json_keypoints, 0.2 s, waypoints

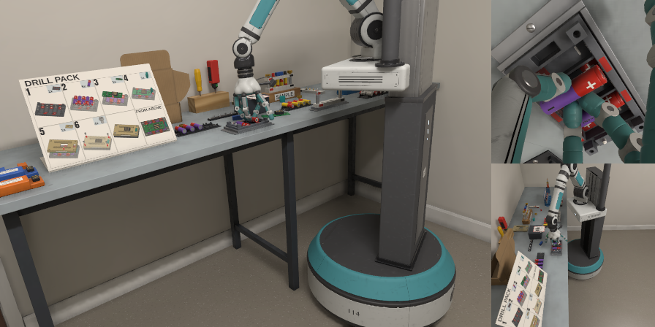R 417 296 858, -6 2 -100, 34 94 0, 13, tips 0 -17 147, 90 -29 145, 8 10 146, -8 10 145, -89 -29 145. Base. Camera -370 1470 1183, 54 -77 -34, -83 -55 -8
{"arm": {"points": [424.6, 293.4, 977.6, 411.6, 280.3, 857.9, 422.9, 311.3, 857.8], "thumb": [0.0, -17.0, 146.7], "index": [89.5, -28.9, 145.4], "middle": [8.4, 10.4, 145.6], "ring": [-8.1, 10.2, 145.3], "little": [-89.3, -29.0, 145.0]}, "base": [0.0, 0.0, 0.000]}

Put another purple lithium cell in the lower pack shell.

{"arm": {"points": [420.2, 294.3, 976.3, 412.7, 286.7, 856.4, 419.5, 305.5, 856.4], "thumb": [0.0, -3.6, 139.4], "index": [89.5, -28.8, 145.5], "middle": [9.0, 1.2, 142.0], "ring": [-8.9, 0.2, 141.1], "little": [-89.9, -28.9, 145.2]}}
